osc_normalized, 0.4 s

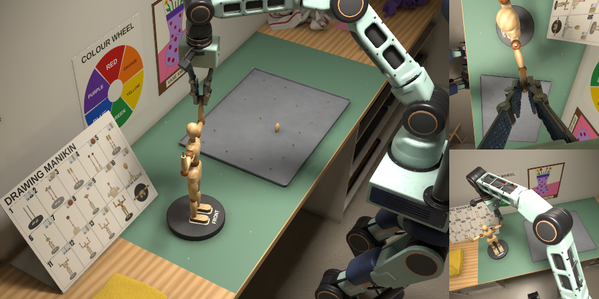R 563 242 364, 5 -8 -100, 93 38 2, 13. Base. Camera -173 1364 1339, 38 -65 -65, -86 -51 0

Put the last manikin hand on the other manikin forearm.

[0.000, 0.000, 0.000, 0.000, 0.000, 0.000, 0.63, 0.000, 0.000, 0.000]
